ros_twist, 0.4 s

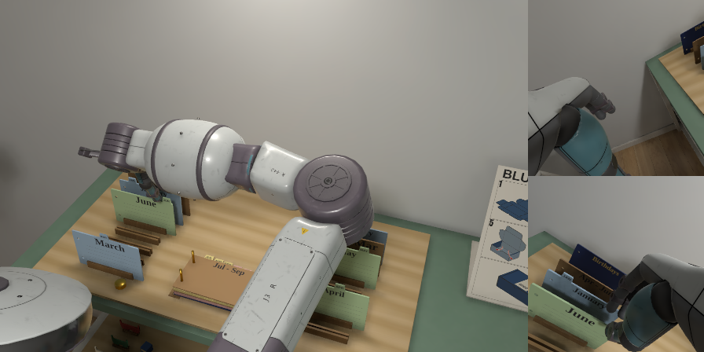R 778 44 151, 9 -2 -100, 98 -15 9, 14, tips 21 41 153, 33 75 155, 9 76 154. L 632 493 243, 0 0 -100, -100 0 0, 119, tips 21 13 152, 30 -130 154, 6 -130 154. Base. Camera -190 -407 985, 78 16 -61, 21 -98 1

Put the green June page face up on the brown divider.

right_twist: {linear: {x: -0.001, y: 0.000, z: -0.057}, angular: {x: 0.00, y: 0.00, z: 0.00}}
right_gripper: {position: 0.014}
right_thumb: {thumb_x: 0.000, thumb_y: 0.000, thumb_z: 0.000}
right_index: {index_x: 0.000, index_y: 0.000, index_z: 0.000}
right_middle: {middle_x: 0.000, middle_y: 0.000, middle_z: 0.000}
left_twist: {linear: {x: 0.000, y: 0.000, z: 0.000}, angular: {x: 0.00, y: 0.00, z: 0.00}}
left_gripper: {position: 0.119}
left_thumb: {thumb_x: 0.000, thumb_y: 0.000, thumb_z: 0.000}
left_index: {index_x: 0.000, index_y: 0.000, index_z: 0.000}
left_middle: {middle_x: 0.000, middle_y: 0.000, middle_z: 0.000}
cmd_vel: {linear: {x: 0.000, y: 0.000}, angular: {z: 0.000}}
